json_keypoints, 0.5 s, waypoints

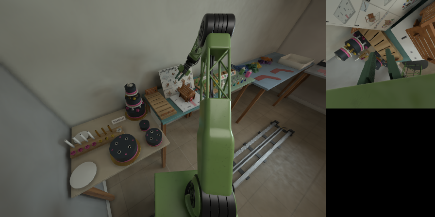R 946 -4 1074, -11 55 -83, -5 -83 -55, 26. Base. Camera 21 189 1632, 70 -5 -71, -7 -100 0
{"arm": {"points": [959.5, -70.4, 1172.9, 947.5, 15.1, 1086.6, 945.1, -23.2, 1061.2]}, "base": [0.0, 0.0, 0.000]}

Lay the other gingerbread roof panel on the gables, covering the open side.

{"arm": {"points": [952.2, 85.0, 1164.1, 967.1, 142.5, 1057.3, 943.6, 105.3, 1043.9]}}
